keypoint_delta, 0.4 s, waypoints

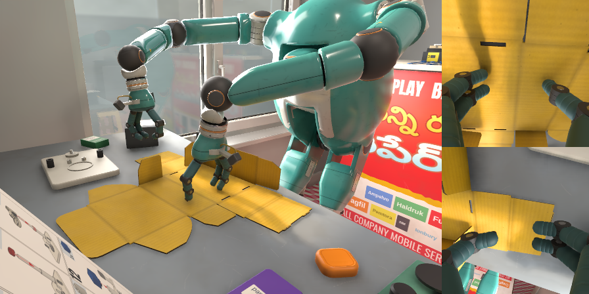R -212 265 847, 15 98 -8, -79 17 59, 40, tips 0 -29 129, 12 28 130, -12 28 131. L -41 323 641, -15 98 14, -71 -1 -71, 71, tips 0 45 145, 12 -44 145, -12 -43 145. Base. Camera 344, 0 32 95, 100 0 0

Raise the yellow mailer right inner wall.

R496541563500503515502499503t500500500i500500500m500500500 L501511500503500505497500498t500500500i500501501m500500500 B500500500
